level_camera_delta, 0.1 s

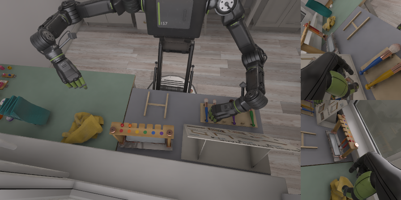R -363 579 425, 0 100 -1, 64 -1 -77, 22, tips 15 21 124, 15 72 125, 7 44 74, -10 40 66, -21 39 60. L 270 786 321, -2 99 -12, 99 1 -14, 11, tips 15 -29 125, 15 -66 125, 6 -43 74, -10 -40 66, -21 -39 60. Base. Camera 871, -7 87 49, 100 8 0

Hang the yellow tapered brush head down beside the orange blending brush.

R500500500500500500499t500500500i500501500m500500500r500500500l500500500 L519521501502500498501t500500500i500501500m500500500r500500500l501500499
